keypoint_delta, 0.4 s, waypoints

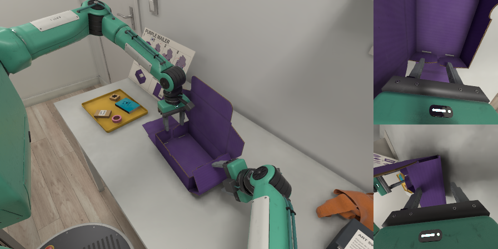R 122 580 417, -39 70 60, 38 71 -59, 76. L -37 580 667, 1 100 0, -86 1 -51, 58. Base. Camera 660, 1 65 76, 100 -2 0

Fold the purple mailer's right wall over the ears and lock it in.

R478494539504516493508507486 L500513501494499497501500501 B500500500
